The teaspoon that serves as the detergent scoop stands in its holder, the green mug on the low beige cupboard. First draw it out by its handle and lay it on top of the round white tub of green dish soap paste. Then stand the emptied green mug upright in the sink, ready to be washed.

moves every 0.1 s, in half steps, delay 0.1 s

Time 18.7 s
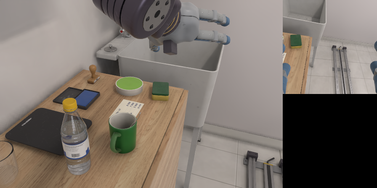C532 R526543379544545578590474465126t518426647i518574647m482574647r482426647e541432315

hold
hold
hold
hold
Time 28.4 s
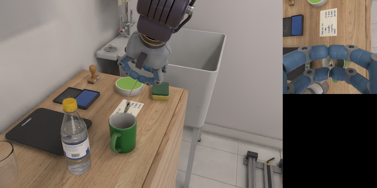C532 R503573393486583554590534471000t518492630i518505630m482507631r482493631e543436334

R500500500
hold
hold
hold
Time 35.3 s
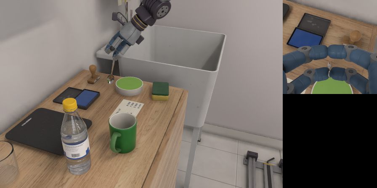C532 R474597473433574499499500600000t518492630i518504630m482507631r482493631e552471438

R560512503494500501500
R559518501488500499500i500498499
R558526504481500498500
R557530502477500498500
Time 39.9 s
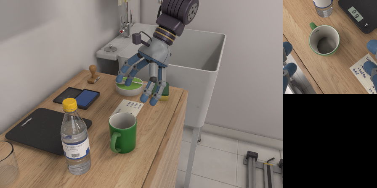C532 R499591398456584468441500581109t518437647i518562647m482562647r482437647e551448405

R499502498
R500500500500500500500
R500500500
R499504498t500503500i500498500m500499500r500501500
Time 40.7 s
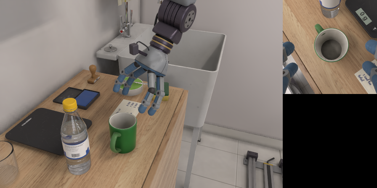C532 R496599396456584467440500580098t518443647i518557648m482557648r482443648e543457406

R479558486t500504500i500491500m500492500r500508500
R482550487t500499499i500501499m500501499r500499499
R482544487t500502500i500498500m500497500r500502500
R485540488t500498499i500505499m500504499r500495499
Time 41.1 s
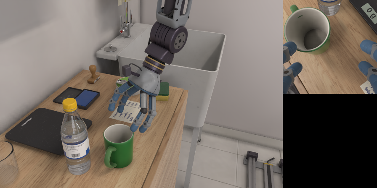C532 R492611393456584467440500580097t519441646i518554647m482555647r482445647e535466406

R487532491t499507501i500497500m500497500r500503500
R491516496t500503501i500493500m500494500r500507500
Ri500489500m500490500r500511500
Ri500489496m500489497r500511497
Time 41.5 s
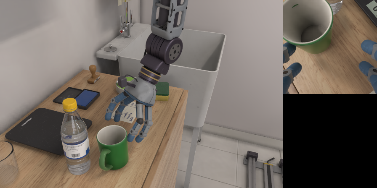C532 R490615391456584467440501580092t518443647i518551647m482552647r482449647e532470406

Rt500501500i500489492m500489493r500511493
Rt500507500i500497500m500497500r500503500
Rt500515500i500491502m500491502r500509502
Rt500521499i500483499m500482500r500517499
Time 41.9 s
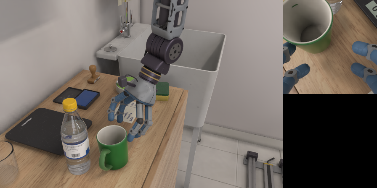C532 R490615391456584467440500580079t518445647i518540643m482542644r482459644e532470406

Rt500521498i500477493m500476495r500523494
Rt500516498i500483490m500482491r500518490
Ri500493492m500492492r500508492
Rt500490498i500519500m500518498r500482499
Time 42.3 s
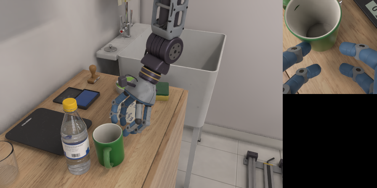C532 R490615391456584467440500580032t518469645i518517636m482518638r482482637e532470405

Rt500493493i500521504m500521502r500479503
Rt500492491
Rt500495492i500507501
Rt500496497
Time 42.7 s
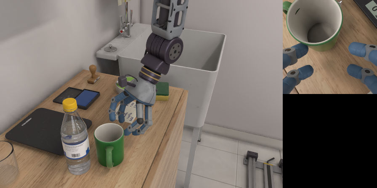C532 R490615391456584467440500580059t518461637i518536639m482536639r482464639e532470405

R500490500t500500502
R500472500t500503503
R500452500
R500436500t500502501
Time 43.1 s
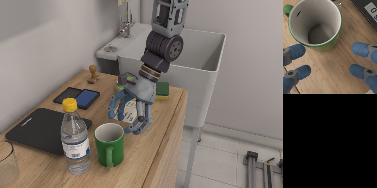C532 R490611391456584468441500580061t518461638i518538639m482537639r482463639e535465404

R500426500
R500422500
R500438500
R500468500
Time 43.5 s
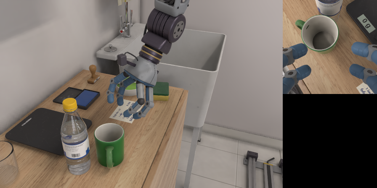C532 R490596391456584468441500580060t518462639i518538639m482537639r482463639e544453401

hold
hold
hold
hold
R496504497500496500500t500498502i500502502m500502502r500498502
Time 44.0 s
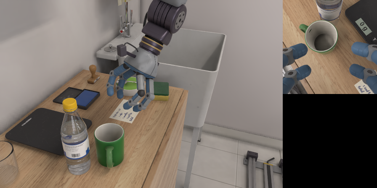C532 R490594391456584468441500580060t518462639i518538639m482537639r482463639e545452401

R495506494500490500500t500495507i500505507m500506507r500494507
R494508492500488500500t500492507i500508507m500509507r500491507
R496506493500490500500t500490505i500510505m500510505r500490505
R496506493500490500500t500490502i500510502m500510502r500490502
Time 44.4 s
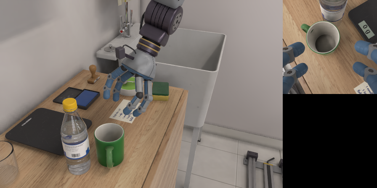C532 R489595390459584465435500576078t518453646i518547646m482547646r482453646e543454401

R495506494500490500500t500490501i500510501m500510501r500490501
R494508492500490500500t500491500i500509500m500509500r500491500
R495508491500488500500
R496508493500488500500
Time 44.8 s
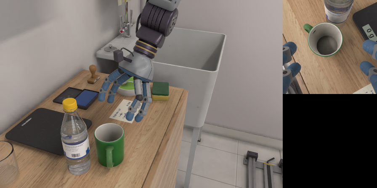C532 R488597388462584462429500571100t518442647i518558647m482558647r482442647e542455401

R495506494500490500500
R494506492500490500500
R495506491500490500500
R496508493500490500500
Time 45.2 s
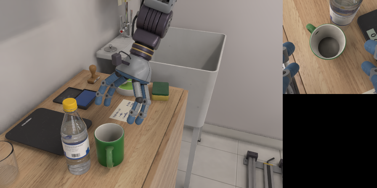C532 R487598387465584459424500565102t518441647i518559647m482559647r482441647e540457401

R495508494500488500500
R494508492500488500500
R494510492500490500500
R491524487500494500500
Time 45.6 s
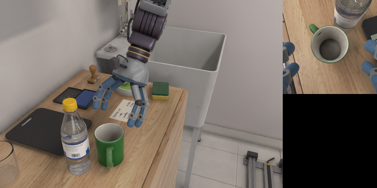C532 R486600385468584456419500559102t518441647i518559647m482559647r482441647e538459401

R489540483t500501500i500499500m500499500r500501500
R487548480
R486548480
R486548480
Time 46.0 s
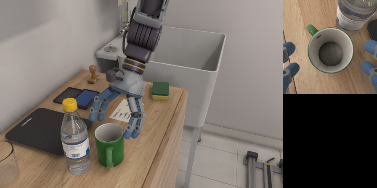C532 R484609381469584456418500558100t518442647i518558647m482558647r482442647e532467399

R489544483
R492528488
hold
R500500500
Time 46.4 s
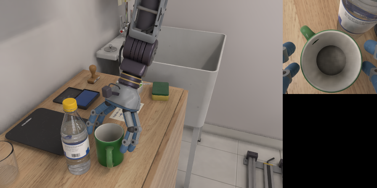C532 R482615379469584456418500558100t518442647i518558647m482558647r482442647e528473398

Rt500501500i500498500m500499500r500501500
Rt500505500i500495500m500495500r500505500
Rt500508500i500492500m500492500r500508500
Rt500510500i500490500m500489500r500510500
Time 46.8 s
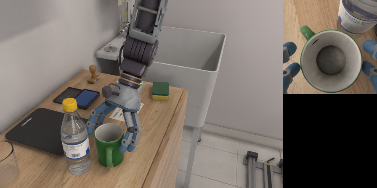C532 R482615379469584456418500558091t518446647i518554647m482554647r482446647e528473398

Rt500508500i500489498m500489498r500511498
Rt500506500i500488493m500489494r500511494
Rt500505498i500495497m500495497r500505497
Rt500506495i500499499m500500501r500502499
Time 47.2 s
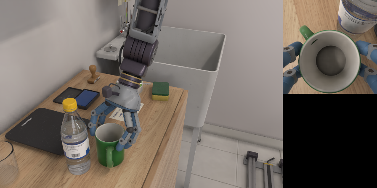C532 R482615379469584456419500558070t518456646i518541642m482543643r482456643e528473398

Rt500505494i500499500m500499502r500503500
Rt500499503i500488498m500487498r500511499
Rt500504504i500478495m500476494r500519497
Rt500511503i500474494m500472493r500525495
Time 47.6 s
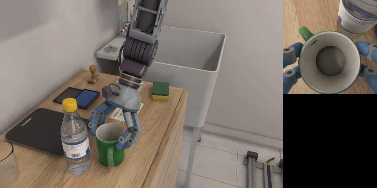C532 R482615379469584456419500558067t518456646i518539642m482541643r482457643e528473398

R500496500t500514499i500479495m500477494r500527494
R504482503m500478495
R509462504
R514440506
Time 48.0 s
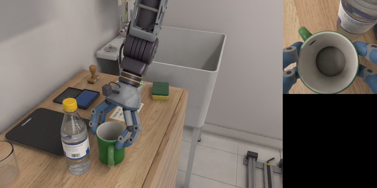C532 R483612379468584456419500558065t518457646i518538642m482540643r482457643e530469398

R514426506
R515420508
R515424508
R511452504
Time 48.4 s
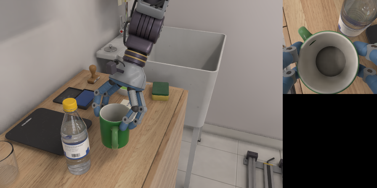C532 R486596380468584456419500558065t518457646i518538642m482540643r482457643e540456397

R504482500
hold
hold
hold
B500497500
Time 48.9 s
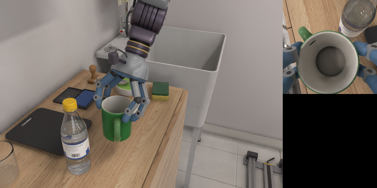C532 R487594380468584456419500558065t518457646i518538642m482540643r482457643e541455397

B500491500
B500483500
R501498502 B500475500
B500467500
